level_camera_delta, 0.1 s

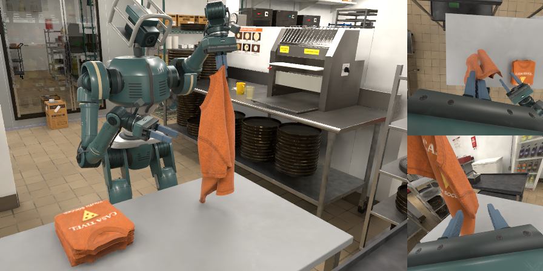R -104 366 1066, 94 26 -23, -24 0 -97, 55. L 69 155 1121, 14 97 -20, -90 4 -44, 3. Base. Camera 675, 1 32 95, 100 -2 0

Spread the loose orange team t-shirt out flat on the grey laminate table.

R500500500 L499502503506496505497 B500500500
